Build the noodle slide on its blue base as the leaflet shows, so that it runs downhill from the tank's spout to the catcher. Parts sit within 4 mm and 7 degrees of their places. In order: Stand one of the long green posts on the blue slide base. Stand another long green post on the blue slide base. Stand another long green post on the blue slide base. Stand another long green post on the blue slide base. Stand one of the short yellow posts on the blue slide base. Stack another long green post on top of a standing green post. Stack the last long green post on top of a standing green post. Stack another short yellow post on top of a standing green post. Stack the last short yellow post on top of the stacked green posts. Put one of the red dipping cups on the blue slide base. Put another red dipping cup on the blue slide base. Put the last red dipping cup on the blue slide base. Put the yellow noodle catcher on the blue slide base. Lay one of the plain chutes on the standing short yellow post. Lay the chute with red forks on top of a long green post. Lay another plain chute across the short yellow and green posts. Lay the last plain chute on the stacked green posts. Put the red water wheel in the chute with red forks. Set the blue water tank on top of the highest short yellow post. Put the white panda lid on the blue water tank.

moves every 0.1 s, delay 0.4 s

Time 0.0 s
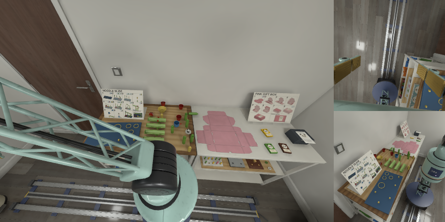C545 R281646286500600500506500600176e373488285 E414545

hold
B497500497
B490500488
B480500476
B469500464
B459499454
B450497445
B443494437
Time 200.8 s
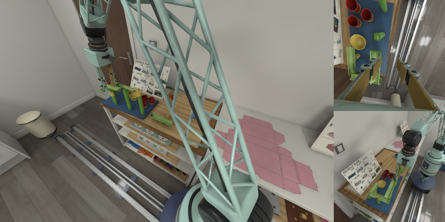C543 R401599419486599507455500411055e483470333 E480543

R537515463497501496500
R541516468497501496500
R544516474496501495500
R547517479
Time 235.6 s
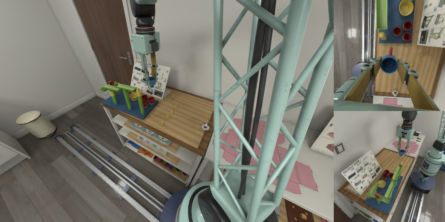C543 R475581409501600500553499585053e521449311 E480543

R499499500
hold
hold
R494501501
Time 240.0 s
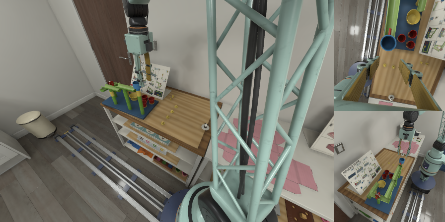C543 R470582407499600500544500590063e518449312 E480543

R548522486
R548522487
R548522487500499498500
R548522487
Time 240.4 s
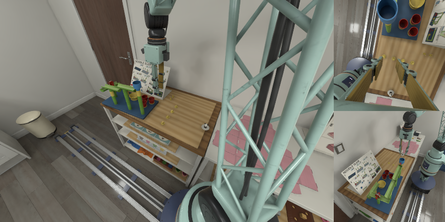C543 R490592402498600500542501591046e526447308 E480543

R548522486
R548522487
R548522487500499497500
R548522487
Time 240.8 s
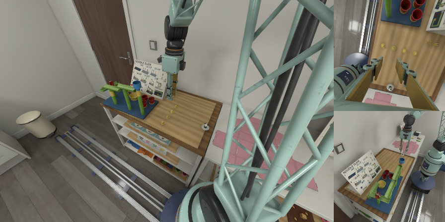C543 R510601396498600500541501591046e534445305 E480543

R548522486
R549522487
R548522487500499498500
R548524487
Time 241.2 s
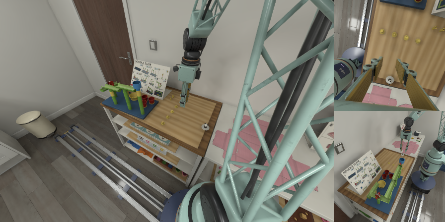C543 R528609391498600500541501591046e540445305 E480543

R546526487
R542528489
R536530491
R527531493499499497500
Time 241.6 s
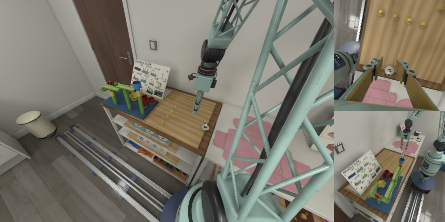C543 R551620385497600500540501592046e547445308 E480543

R518529496
R509524497
R504518499
R501510500
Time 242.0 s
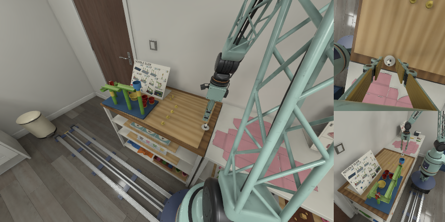C543 R566630381497600500539501592046e556448315 E480543

hold
R500501500
hold
hold
